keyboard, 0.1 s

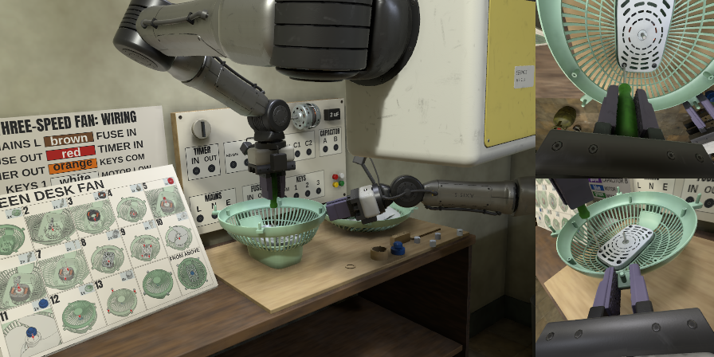R 137 298 1027, -95 26 18, 19 0 98, 16. L -2 237 994, -1 100 0, 91 1 42, 19. Base. Camera 431, -1 20 98, 100 6 0

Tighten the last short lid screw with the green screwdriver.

R> x7 L> e13 x8
